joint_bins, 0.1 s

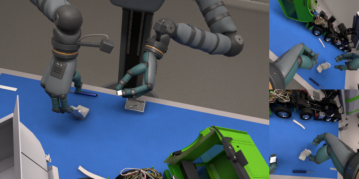R joints 95 18 -81 62 -108 87 -123, 575 -79 126, -25 10 -96, 94 -22 -26, 42, tips 15 19 124, 23 75 125, 6 75 126, -10 40 66, -21 39 60. L joints 50 40 -55 125 27 -75 147, 501 34 112, 46 -80 -39, -67 -60 43, 0, tips 16 -43 123, 20 -54 125, 3 -50 124, -13 -47 122, -27 -49 110. Torso joints 676. Camera 1037 115 747, -65 -5 -76, -18 98 9

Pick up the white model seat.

126 128 126 129 127 127 128 110 128 128 128 128 128 128 128 128 128 128 128 128 128 128 128 128 129 129 128 132 129 127 1 128 128 128 128 128 128 128 128 128 128 128 128 128 128 128 128
